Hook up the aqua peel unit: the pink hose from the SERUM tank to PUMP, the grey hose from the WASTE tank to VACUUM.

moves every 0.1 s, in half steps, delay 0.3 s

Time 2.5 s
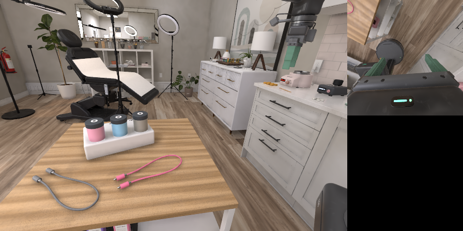C524 R606517402500600500567500574110e602431314

hold
B500502499
B501506496
B501512492
B502518489
B503524485
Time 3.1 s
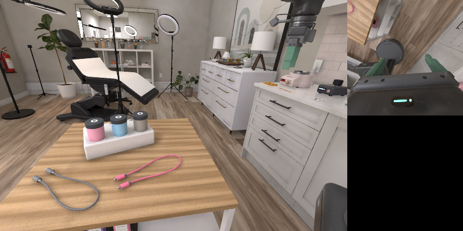C524 R606517403500600500567500574110e602431314

B503529482
B504534478
B505539475
B505543472
B506548470
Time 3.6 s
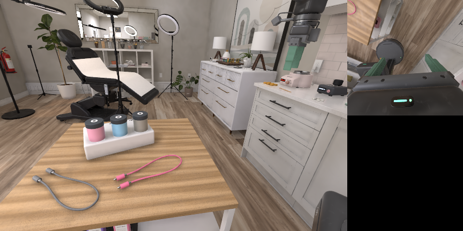C524 R603517394500600500571500570110e595431307

B507552467
B508556464
B508559462
B508562460
B509565459
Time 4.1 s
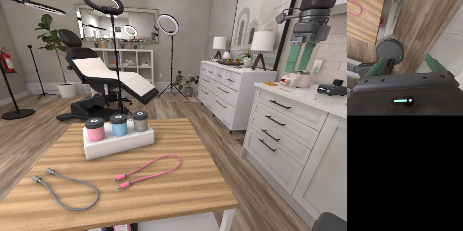C524 R596517379500600500579500562110e579431294

B509567457
B510569456
B510570455
B510571455
B510572454
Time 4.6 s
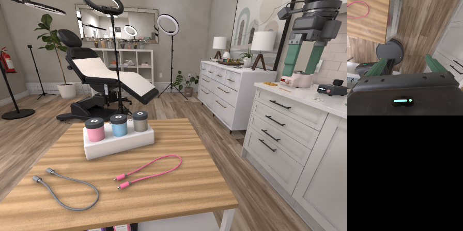C524 R583517358500600500588500548110e554431278

B510572454
B510571455
B510570455
B510569456
B509567457
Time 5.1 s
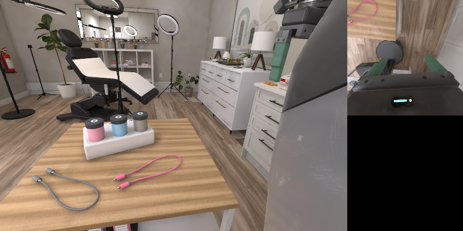C524 R566517339500600500595500532110e522431265

B509564459
B508562460
B508559462
B507556465
B507552467
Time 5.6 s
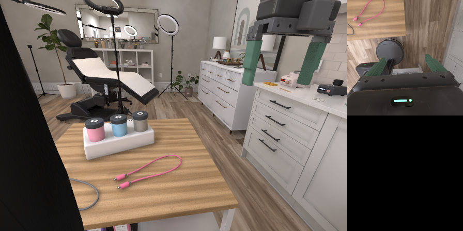C524 R546517323500600500599500516110e491431258

B506548469
B506543472
B505538476
B504533479
B503528482
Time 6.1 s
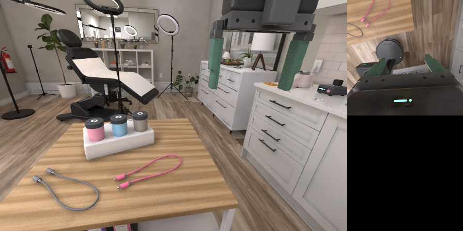C524 R529517314500600500600500503110e465431256

B502523485
B502518489
B501512492
B501506496
hold
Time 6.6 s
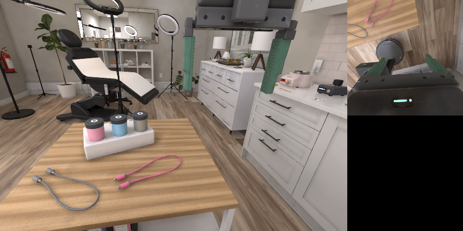C524 R520517310500600500600500496110e450431256

hold
hold
hold
R484516509494504500460
R468534518487510504460
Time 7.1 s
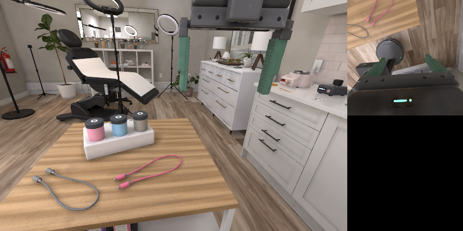C524 R518517309500600500600500495110e447431257

R453552529480516505460
R442564537476520506500
R434570544474522507500
R433570545474524510460
R434572546475524512462
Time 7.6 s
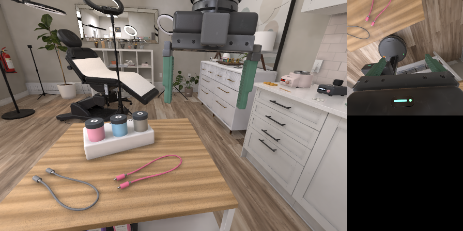C524 R511526314497599488599501485102e449432262

R437572547477524513500
R437572547477526513500
R437572547477526513500
R435572548478526515500
R435572548481528515500
